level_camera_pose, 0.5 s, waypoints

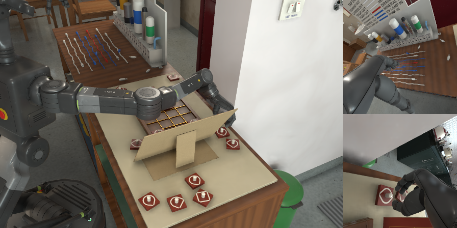R 231 855 1040, -4 94 -34, 99 0 -11, 22, tips 15 28 124, 24 65 125, 6 65 126, -10 40 66, -22 39 59. L -538 512 1482, 0 100 0, -52 0 -86, 96, tips 15 12 123, 21 -106 124, 4 -106 125, -13 -107 122, -28 -104 102. Base. Camera 926, 1 61 79, 100 -1 0
R558714510496594466599500489022t500500500i500500500m500500500r500500500l500500500 L365628620500600500448500414096t500500500i500500500m500500500r500500500l500500500 B500500500

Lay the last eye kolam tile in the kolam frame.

R558720510496594466599500490016t500503500i500498500m500496500r500500501l501500500 L365628621500600500448500414096
